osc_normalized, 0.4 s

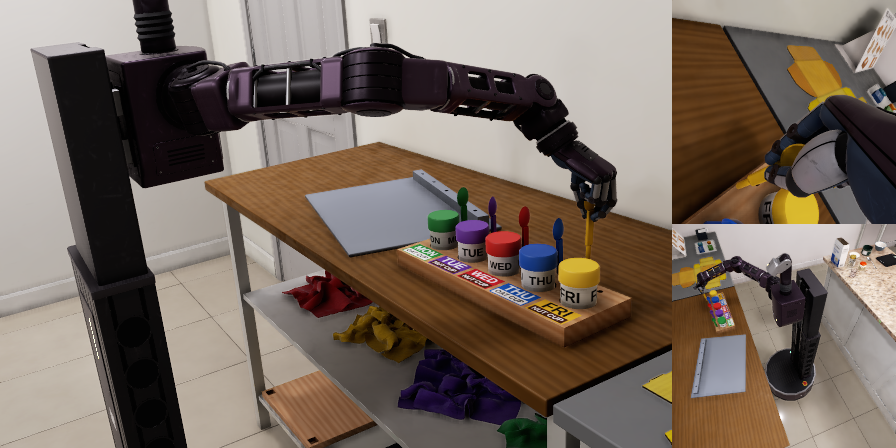R 547 -538 148, 0 1 -100, 45 -89 -1, 0, tips 13 30 104, 19 41 105, 6 44 105, -9 34 53, -18 33 47. Base. Camera -276 -1302 549, 42 84 -34, 88 -47 -9

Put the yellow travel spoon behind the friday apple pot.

[-0.096, -0.195, -0.119, -0.003, 0.010, -0.014, 0.99, 0.000, 0.000, 0.000, 0.000, 0.000, 0.000, 0.000, 0.000, 0.000, 0.000, 0.000, 0.000, 0.000, 0.000, 0.000, 0.000, 0.000, 0.000]
